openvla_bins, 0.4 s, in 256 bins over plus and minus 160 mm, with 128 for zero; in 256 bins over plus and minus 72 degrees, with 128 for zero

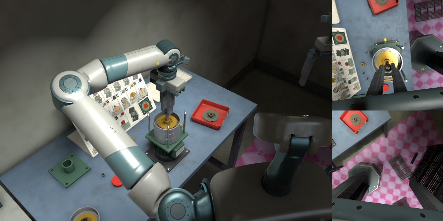R 548 -108 1080, 0 72 70, 99 -10 10, 128. L 4 -3 1182, 0 72 69, 76 45 -47, 20. Base. Camera 1088, 0 -72 -69

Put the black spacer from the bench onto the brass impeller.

128 128 128 128 128 128 255 128 144 143 128 128 128 0 128 128 128
